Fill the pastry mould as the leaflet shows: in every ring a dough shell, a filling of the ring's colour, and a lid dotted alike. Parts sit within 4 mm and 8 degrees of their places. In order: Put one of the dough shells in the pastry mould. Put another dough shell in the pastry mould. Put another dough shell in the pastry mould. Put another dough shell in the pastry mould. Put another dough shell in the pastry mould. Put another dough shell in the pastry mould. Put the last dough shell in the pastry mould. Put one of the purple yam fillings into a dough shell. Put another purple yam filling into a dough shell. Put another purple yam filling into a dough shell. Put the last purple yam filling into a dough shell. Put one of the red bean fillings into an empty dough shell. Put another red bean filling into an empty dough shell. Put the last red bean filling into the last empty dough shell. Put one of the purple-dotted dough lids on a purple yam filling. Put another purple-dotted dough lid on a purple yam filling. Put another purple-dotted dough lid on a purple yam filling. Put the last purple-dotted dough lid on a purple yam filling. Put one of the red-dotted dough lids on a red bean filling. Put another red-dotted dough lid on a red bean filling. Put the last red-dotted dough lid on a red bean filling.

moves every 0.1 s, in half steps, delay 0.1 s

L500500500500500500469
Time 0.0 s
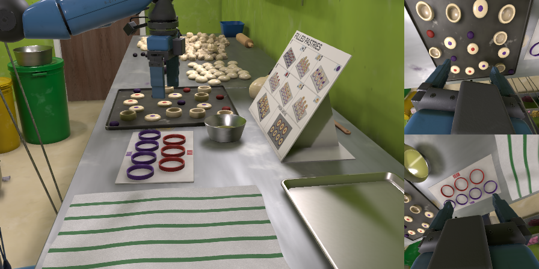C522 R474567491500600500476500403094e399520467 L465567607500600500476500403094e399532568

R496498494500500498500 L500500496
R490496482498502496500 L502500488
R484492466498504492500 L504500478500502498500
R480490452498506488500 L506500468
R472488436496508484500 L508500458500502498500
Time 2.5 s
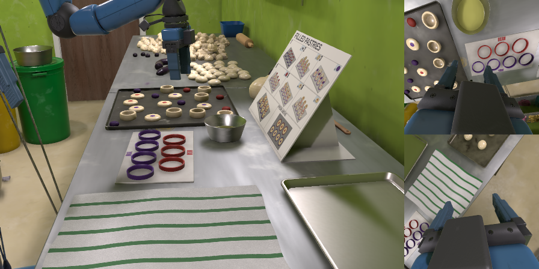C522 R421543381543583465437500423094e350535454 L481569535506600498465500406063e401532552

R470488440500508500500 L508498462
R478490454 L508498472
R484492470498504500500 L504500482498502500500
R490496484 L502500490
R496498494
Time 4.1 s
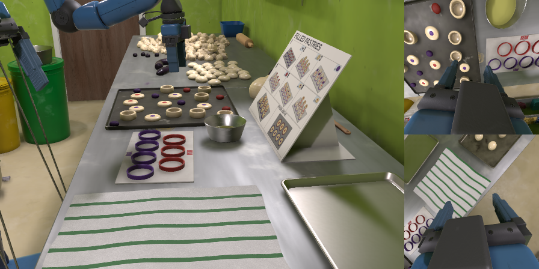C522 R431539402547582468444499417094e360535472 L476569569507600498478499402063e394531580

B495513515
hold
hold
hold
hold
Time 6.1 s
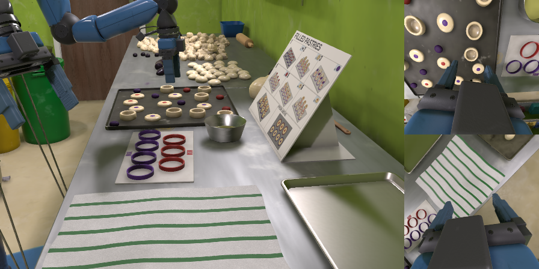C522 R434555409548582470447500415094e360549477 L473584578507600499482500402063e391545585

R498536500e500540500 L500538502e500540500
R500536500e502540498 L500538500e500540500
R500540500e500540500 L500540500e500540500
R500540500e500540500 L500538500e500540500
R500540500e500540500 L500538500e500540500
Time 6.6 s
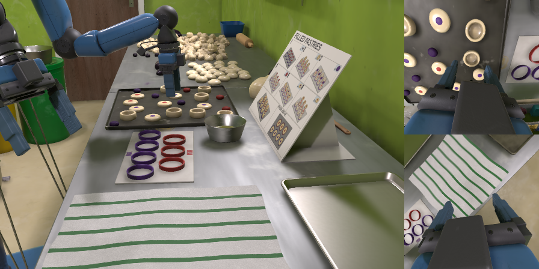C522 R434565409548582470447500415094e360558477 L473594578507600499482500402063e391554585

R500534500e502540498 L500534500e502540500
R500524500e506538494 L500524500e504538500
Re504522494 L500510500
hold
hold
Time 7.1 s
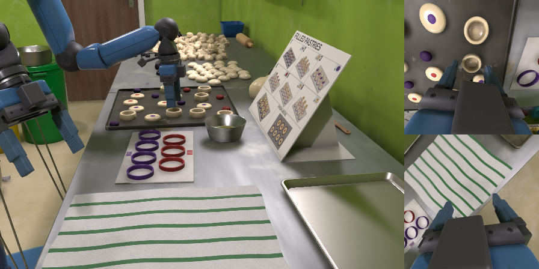C522 R434572409548582470447500415094e361567476 L473601578507600499482500402063e392563585

R498502500
hold
hold
hold
hold
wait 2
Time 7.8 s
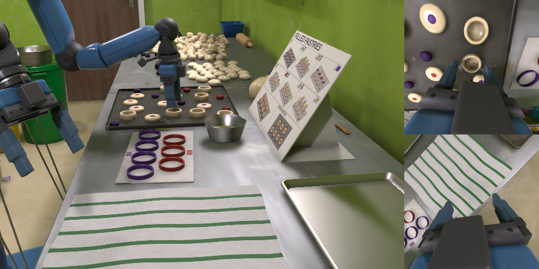C522 R434572409548582470447500415094e361567476 L473601578507600499482500402063e392563585

hold
L500506498
L500514498
L498522500
L498528500
L500524500
L500516500
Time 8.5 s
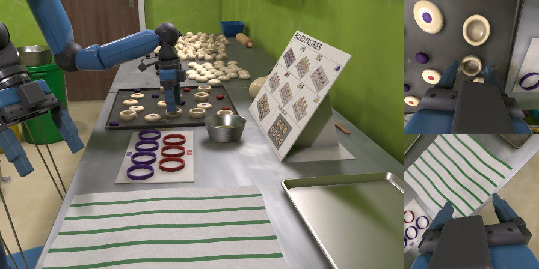C522 R434573409548582470447500415094e361567476 L473607578507600499482500402063e390563585

L500510500
L500508500
hold
hold
hold
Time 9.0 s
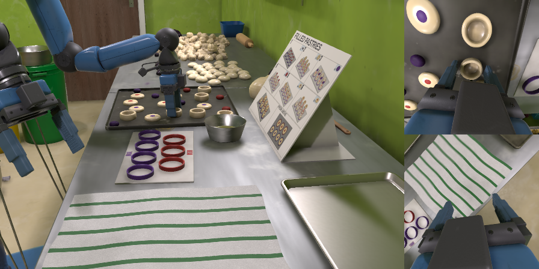C522 R434573409548582470447500415094e361567476 L473609578507600499482500402063e390564585

hold
L498500500500500500486
hold
hold
hold
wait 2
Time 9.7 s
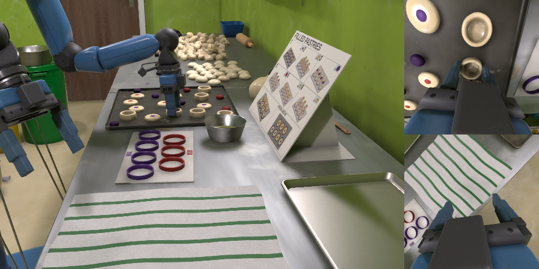C522 R434573409548582470447500415094e361567476 L472609578507600499482500402050e390564585

L500498500
L500486500
L500474498
L498462484
L496458468
L494460444
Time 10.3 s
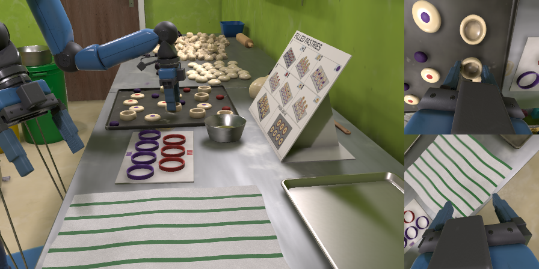C522 R434572409548582470447500415094e361567476 L472601574507600499482500402050e391563584

L490466420
L488472404
L488478396
L486484394
L486488394
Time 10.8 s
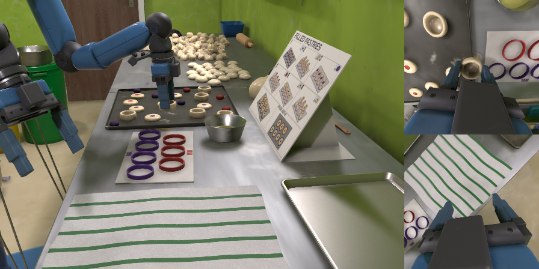C522 R434573409548582470447500415094e361567476 L469595551507600499482500402050e393562578

L485490392
L485492392
L485494392
L485496392
L485498392
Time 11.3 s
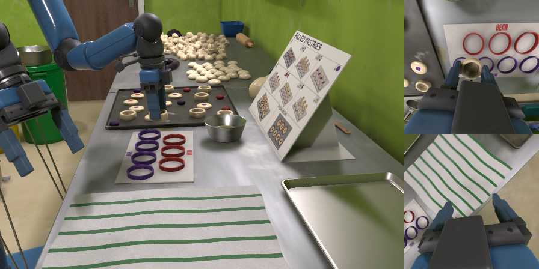C522 R434573409548582470447500415094e361567476 L465592521507600499482500402050e397558566

L487500392
L487502392
L485504392
L488506402
L490506414
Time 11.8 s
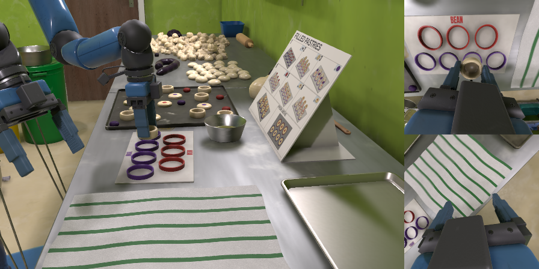C522 R434573409548582470447500415094e361567476 L461593491507600499482500402050e402550550

L492508430
L494510444
L496510462
L496510476
L500508488
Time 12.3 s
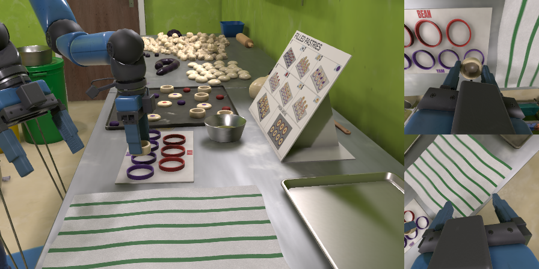C522 R434573409548582470447500415094e361567476 L459596475507600499482500402050e404541538

L500504496
L500502500
L500502500
hold
hold
hold
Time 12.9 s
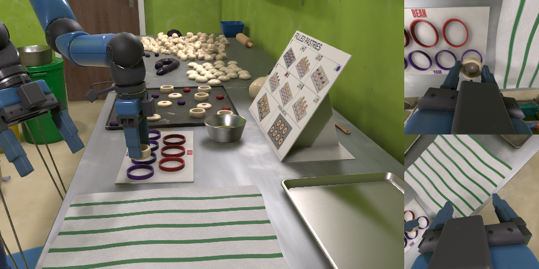C522 R434573409548582470447500415094e361567476 L459597473507600498482500402050e405540537

hold
hold
L498498502
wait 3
L500508500
L498518498
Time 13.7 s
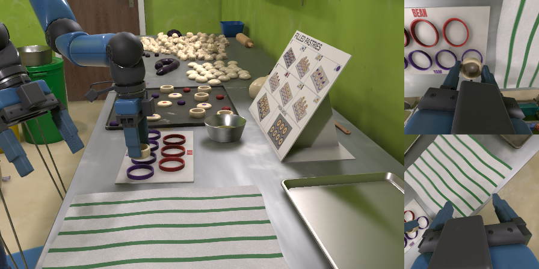C522 R434573409548582470447500415094e361567476 L459597474507600498482500402050e404541537

L498530498
L500536500
L500530500
L500520500
L498514500
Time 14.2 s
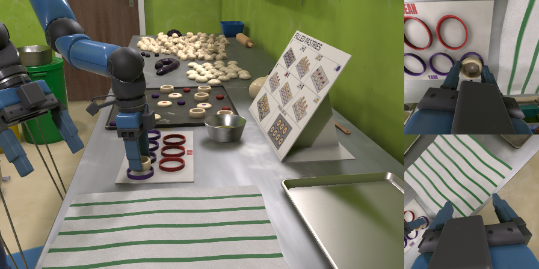C522 R434573409548582470447500415094e361567476 L458606473507600499482500402050e405540537

L498512500
L500510500
L500506500
hold
hold
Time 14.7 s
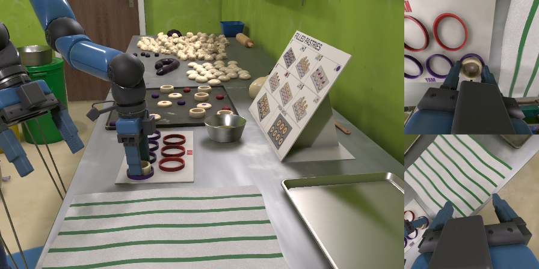C522 R434573409548582470447500415094e361567476 L458609473507600499482500402050e405540536

L500500500
hold
L500500500500500500513
hold
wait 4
L500496502
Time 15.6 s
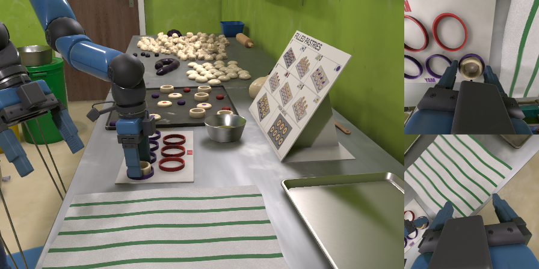C522 R434573409548582470447500415094e361567476 L458609473507600499482500402063e405540536

L500486502
L500476502500498498500
L498464512500498494500
L494456526500500492500
L488458552498502492500
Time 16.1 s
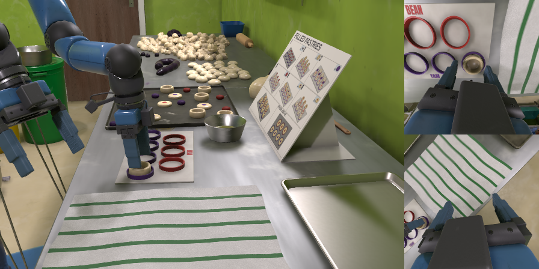C522 R434573409548582470447500415094e361567476 L458601476511599498482500402063e402544540

L484466576498500492500
L480476594500500494500
L478482602500500496500
L478486604
L476490606502500498500
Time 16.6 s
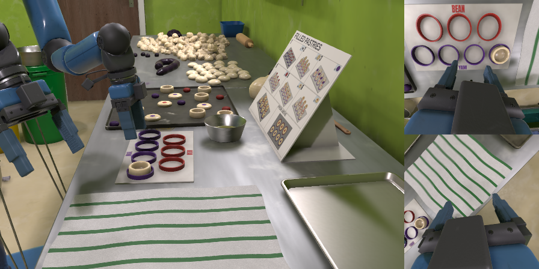C522 R434573409548582470447500415094e361567476 L453594501516599496482499402063e391559559

L476492606
L476494606
L474498606
L475500608
L477502608
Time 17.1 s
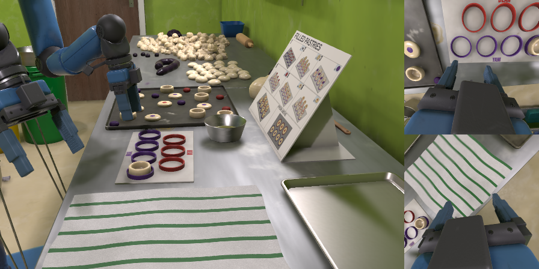C522 R434573409548582470447500415094e361567476 L447592527517599497482500402063e381565574

L474504606502498502500
L474506606502498504500
L476510604502500504500
L476512596502500504500
L478514586502500506500
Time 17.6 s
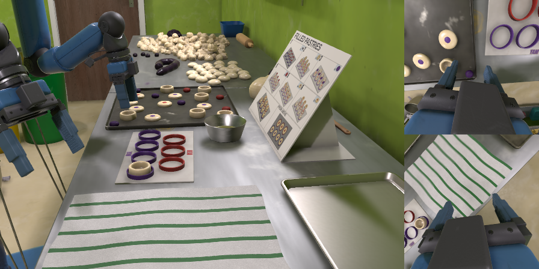C522 R434573409548582470447500415094e361567476 L440594559514599497483500402063e363567588

L482516570502500506500
L486518554502500506500
L490518536504500506500
L494516520504500506500
L498510510502500504500
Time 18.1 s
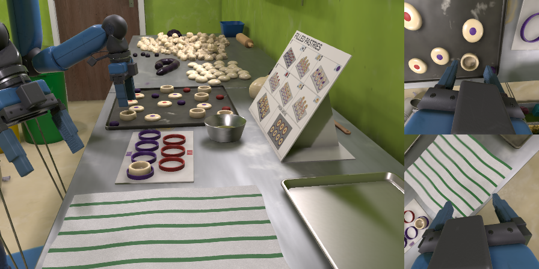C522 R434573409548582470447500415094e361567476 L436598571509600499482500402063e358567589

L500504504500500502500
L500502502
hold
hold
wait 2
L500508498
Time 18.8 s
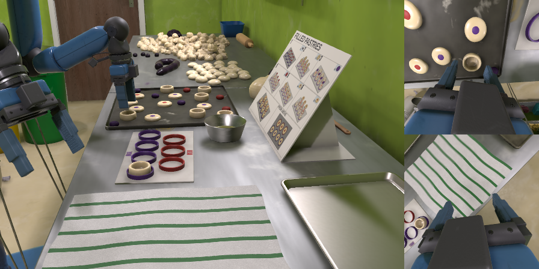C522 R434573409548582470447500415094e361567476 L436600572507600499482500402063e358567588

L500518498500500502500
L498528500
L498532500
L500528500
L500518500
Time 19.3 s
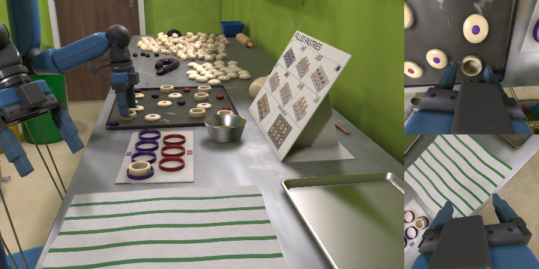C522 R434573409548582470447500415094e361567476 L436606572506600499482500402063e357567589

L498512500
L500508500
L500504500
hold
hold
L500498500500500500487
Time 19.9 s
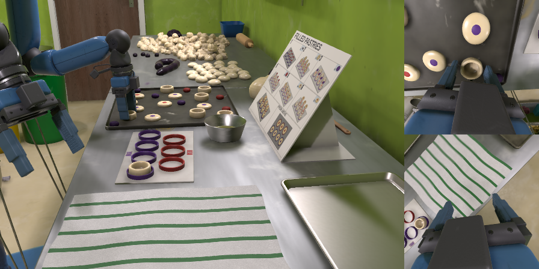C522 R434573409548582470447500415094e361567476 L436609572506600499482500402063e356567589

hold
L500500500
hold
L500494500
L500484500
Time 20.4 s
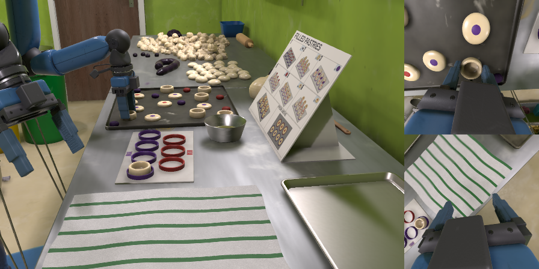C522 R434573409548582470447500415094e361567476 L436609572506600499482500402051e356567589

L504470494500500496500
L510458482500500494500
L516456464500500496500
L528462444500500496500
L536470428498500496500
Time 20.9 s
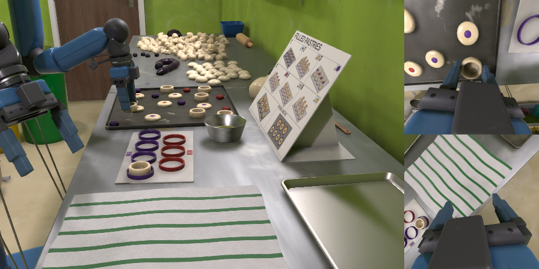C522 R434572409548582470447500415094e361567476 L440598564510599499482501402051e362567588

L540476414498500498500
L542480408
L544484408500500498500
L544488408
L542490408
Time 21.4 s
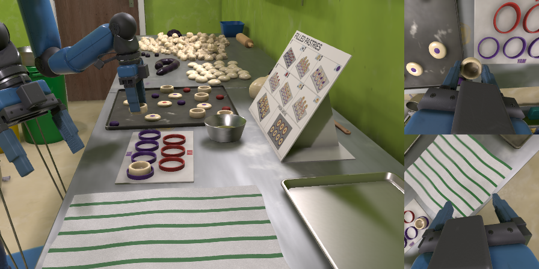C522 R434573409548582470447500415094e361567476 L450594542512599499483501402051e377566580

L542492408
L544494408
L544496408
L542498408
L542502408498502500500
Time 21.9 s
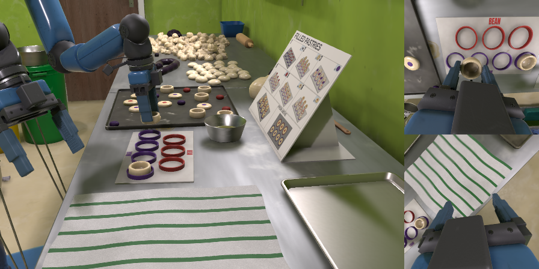C522 R434573409548582470447500415094e361567476 L463592513512599499483501402051e396558562

L542504408498500502500
L540504412
L538506422500500502500
L532510434
L526510446498502502500
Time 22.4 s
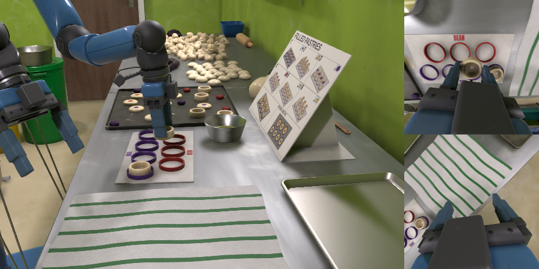C522 R434573409548582470447500415094e361567476 L473594490510600500483501402051e409543545

L518512460498502504500
L512512474
L508510488500500502500
L504506496
hold
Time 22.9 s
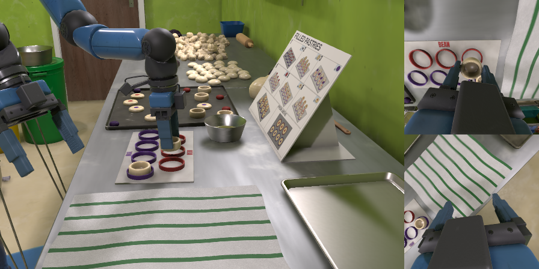C522 R434573409548582470447500415094e361567476 L476597484507600499482501402051e414535539

L500500500
hold
hold
L500500500
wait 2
L500508500500500502500
L500518500
L500528500
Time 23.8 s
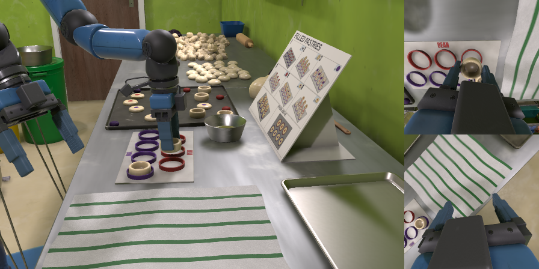C522 R434573409548582470447500415094e361567476 L476598483506600499482500402051e415535539

L500536500
L500530500
L500520500
L500516500
L498514500
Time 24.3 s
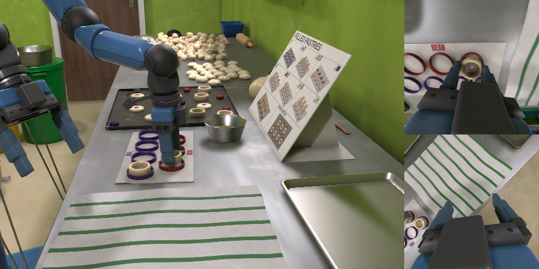C522 R434573409548582470447500415094e361567476 L476606483506600499482500402051e416533538

L500508500498500500500
L500506500
hold
hold
L500500500500500500512
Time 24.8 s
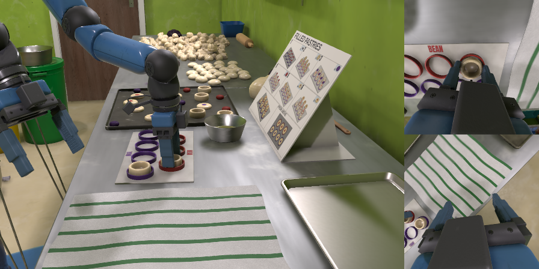C522 R434573409548582470447500415094e361567476 L476608483506600499482500402051e416533538

hold
hold
hold
L500498500
L500488500
L498476502
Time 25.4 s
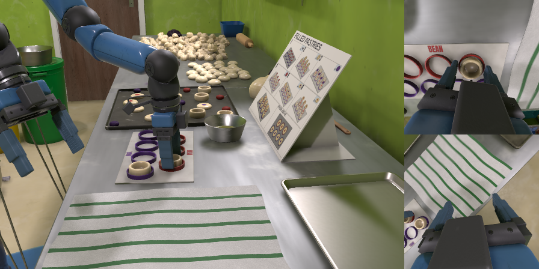C522 R434573409548582470447500415094e361567476 L476608483506600499482500402063e416533538

L500464510
L504456522
L508458546
L510468570
L512476586
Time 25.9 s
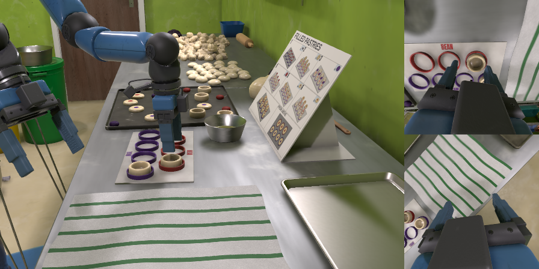C522 R434573408548582470447500415094e361567476 L477599489506600498482500402063e414538543

L514480596
L514484600
L516488600
L516494598
L516496600
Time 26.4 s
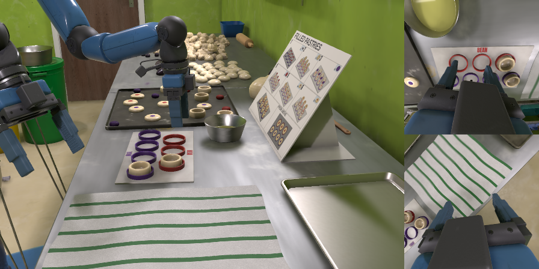C522 R434573409548582470447500415094e361567476 L482593517506600498482499402063e411550560

L516496600
L516498600
L514502598
L514504598
L514506598
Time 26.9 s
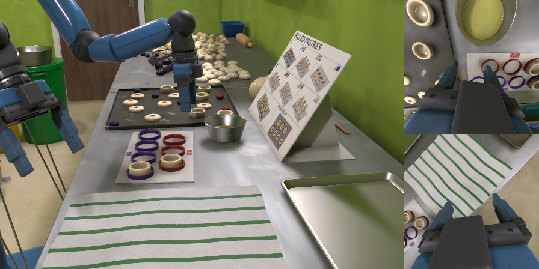C522 R434573409548582470447500415094e361567476 L486593545506600498482499402063e409554573

L516506598
L514510590
L512512578
L510514562
L508516548
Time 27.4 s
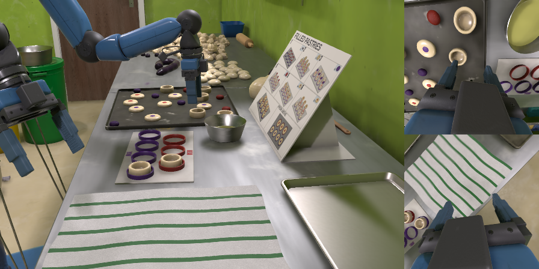C522 R434573409548582470447500415094e361567476 L490595569506600498482499402063e410555581

L506516534
L502514520
L502508510
L500504504
L500502500
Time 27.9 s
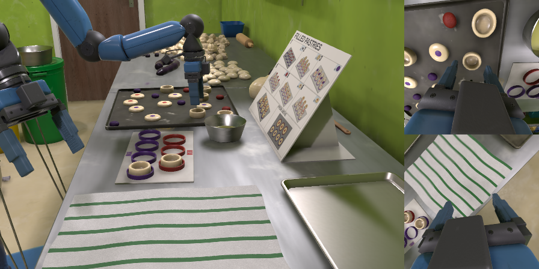C522 R434573409548582470447500415094e361567476 L492599576506600499482500402063e410555583

hold
L500500500500500498500
hold
hold
hold
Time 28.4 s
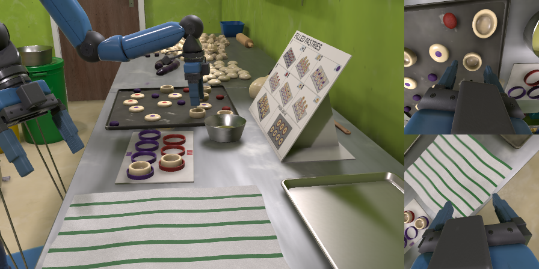C522 R434573409548582470447500415094e361567476 L492599576507600499482500402063e409555583

L500508498
L502518496
L502528496
L500532498
L498528498
